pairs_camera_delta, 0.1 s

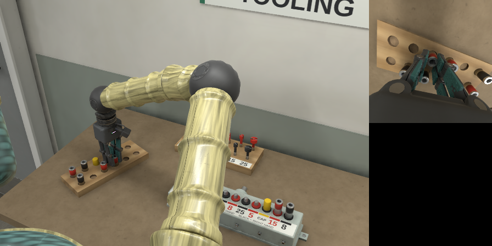R -249 118 1424, 2 83 56, -68 42 -60, 20. Base. Camera 942, -2 -83 -56

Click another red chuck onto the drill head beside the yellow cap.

position x=+0 y=-20 z=-15 rotation rx=+0.0 ry=-0.1 rz=+0.0 grip=-20 | base forward=+0 left=+0 turn_left=+0.0
